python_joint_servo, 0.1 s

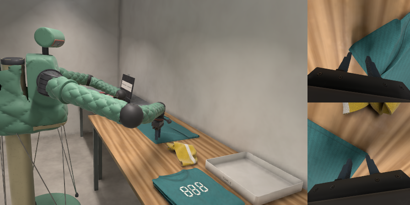R joints 75 56 -89 106 79 -82 -84, 739 -305 42, -1 0 -100, -70 -71 1, 41. L joints 74 51 -91 122 74 -84 -30, 623 178 43, 0 0 -100, 98 -20 0, 42. Torso joints 649. Base. Camera 41 -1653 644, 43 88 -23, 90 -43 5
right.servo_j([1.312, 0.970, -1.546, 1.858, 1.373, -1.432, -1.460])
right.gripper.move(0.041)
left.servo_j([1.293, 0.887, -1.585, 2.127, 1.293, -1.467, -0.516])
left.gripper.move(0.042)
torso.move(0.649)
base.move(0.000, 0.000, 0.000)

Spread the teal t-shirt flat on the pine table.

right.servo_j([1.308, 0.967, -1.547, 1.854, 1.369, -1.429, -1.460])
left.servo_j([1.288, 0.887, -1.587, 2.122, 1.288, -1.463, -0.519])
